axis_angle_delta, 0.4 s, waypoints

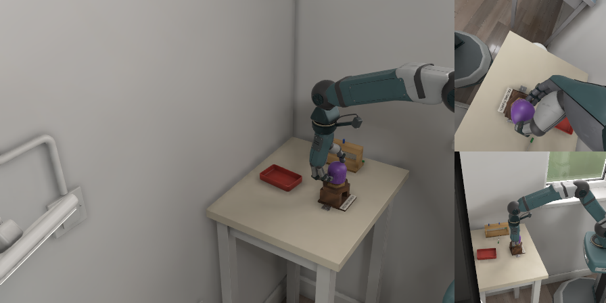R 580 76 110, 0 -60 -80, 2 80 -60, 46, tips 15 13 124, 21 73 125, 4 74 125. Camera -292 992 923, 72 -47 -51, -57 -82 -5

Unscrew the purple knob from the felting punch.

position: -0.8 -0.6 -0.2; rotation: -0.01 0.01 1.00 50.4; gripper: 3.1; thumb: 0.0 0.6 0.0; index: 0.0 -0.4 0.0; middle: 0.0 -0.3 -0.1
